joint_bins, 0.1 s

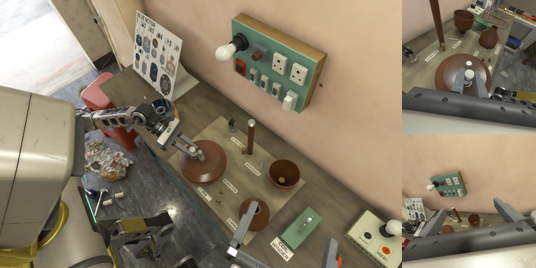R joints 30 61 24 134 -96 76 18, 405 -273 1220, 85 47 -24, 47 -88 -4, 110. L joints 12 53 -24 125 -105 52 -24, 405 124 893, 39 -72 -57, -88 -47 0, 20. Torso joints 381. Base. Camera 298 -295 1624, 19 52 -83, 83 -54 -14

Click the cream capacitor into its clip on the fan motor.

128 128 128 128 128 128 128 255 127 128 128 127 128 127 126 14 128 128 128 128
